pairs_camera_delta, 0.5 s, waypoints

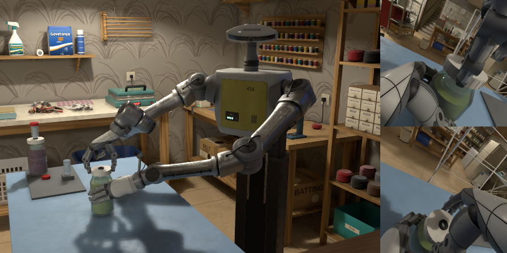R -328 157 1494, 0 98 22, -99 2 -11, 66, tips 12 12 134, 25 94 135, 6 94 135, -11 46 60. L -333 246 1517, -68 35 64, 62 -18 76, 79, tips 11 -2 134, 25 -97 136, 6 -99 136, -11 -97 131. Base. Camera 674, 0 -97 -23

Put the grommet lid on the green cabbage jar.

R: position x=-2 y=+2 z=+1 rotation rx=+0.6 ry=+42.8 rz=+10.0 grip=-14 thumb thumb_x=+1 thumb_y=+29 thumb_z=-5 index index_x=+0 index_y=-15 index_z=-1 middle middle_x=+1 middle_y=-17 middle_z=-3 ring ring_x=+0 ring_y=-1 ring_z=+1 | L: position x=-2 y=+0 z=+1 rotation rx=+0.1 ry=+0.6 rz=-0.3 grip=-15 thumb thumb_x=+1 thumb_y=-31 thumb_z=-2 index index_x=-1 index_y=+16 index_z=-1 middle middle_x=+0 middle_y=+9 middle_z=+0 ring ring_x=+0 ring_y=+5 ring_z=+0 | base forward=+0 left=+0 turn_left=+0.0
